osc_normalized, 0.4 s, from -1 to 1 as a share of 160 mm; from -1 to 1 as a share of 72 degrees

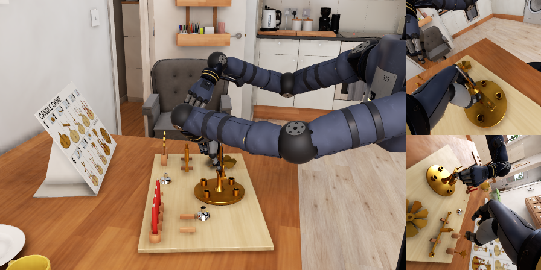R 627 -236 185, 43 3 -90, 9 99 8, 19, tips 15 23 124, 16 70 125, 7 43 75, -10 40 66, -21 39 59. L 543 -39 109, -29 1 -96, 27 96 -7, 10, tips 17 -30 124, 15 -64 125, 6 -45 63, -10 -43 56, -22 -42 51. Base. Camera 582 1019 592, 1 -94 -35, -100 -1 1

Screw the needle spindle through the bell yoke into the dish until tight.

[0.000, 0.000, 0.000, 0.000, 0.000, 0.000, 0.61, 0.000, 0.000, 0.000, 0.000, 0.000, 0.000, 0.000, 0.000, 0.000, 0.000, 0.000, 0.000, 0.000, 0.000, 0.000, -0.001, 0.002, 0.006, 0.001, 0.001, 0.121, 0.66, 0.008, 0.057, 0.008, -0.005, -0.056, 0.009, 0.000, 0.000, 0.000, 0.000, 0.000, 0.000, 0.000, 0.000, 0.000, 0.000, 0.000, 0.000]
